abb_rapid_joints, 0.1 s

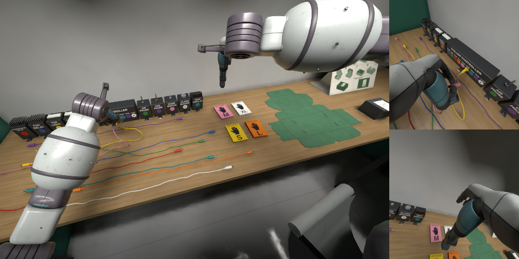R joints 133 74 -108 130 -141 87 -89, 663 -412 369, 29 -19 -94, 77 -53 35, 85, tips 21 -14 152, 22 129 153, 9 54 93. L joints 61 18 -36 96 14 -91 101, 836 56 129, 27 -50 -83, -60 -76 26, 0, tips 24 -44 133, 27 -70 135, 9 -55 78. Torso joints 491. Base. Head -27 47. Camera 180 -36 656, 61 -31 -73, -45 -89 0
T_ROB_R: MoveAbsJ [133.1,74.5,-108.3,129.6,-141.5,87.4,-89.2], vmax, fine, tool0;
T_ROB_R: g_MoveTo 85.3;
T_ROB_R: Set_thumb [21.4,-13.8,151.8];
T_ROB_R: Set_index [21.6,129.5,152.6];
T_ROB_R: Set_middle [8.9,54.4,93.4];
T_ROB_L: MoveAbsJ [61.1,18.1,-36.4,96.1,14.4,-91.1,101.4], vmax, fine, tool0;
T_ROB_L: g_MoveTo 0.0;
T_ROB_L: Set_thumb [24.2,-43.7,133.1];
T_ROB_L: Set_index [27.1,-70.3,135.4];
T_ROB_L: Set_middle [8.6,-55.5,78.2];
Set_torso [490.7];
Set_base [0.0,0.0,0.0];
Set_head [-27.0,47.0];

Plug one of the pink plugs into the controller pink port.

T_ROB_R: MoveAbsJ [133.1,74.5,-108.3,129.6,-141.4,87.5,-89.2], vmax, fine, tool0;
T_ROB_R: g_MoveTo 85.6;
T_ROB_R: Set_thumb [21.2,-13.5,151.9];
T_ROB_R: Set_middle [8.9,54.4,93.3];
T_ROB_L: MoveAbsJ [59.9,17.8,-34.6,92.0,11.2,-90.4,108.0], vmax, fine, tool0;
T_ROB_L: Set_thumb [25.5,-54.1,128.0];
T_ROB_L: Set_index [28.8,-60.3,130.2];
T_ROB_L: Set_middle [8.6,-55.1,78.5];
Set_base [-0.1,0.0,0.0];
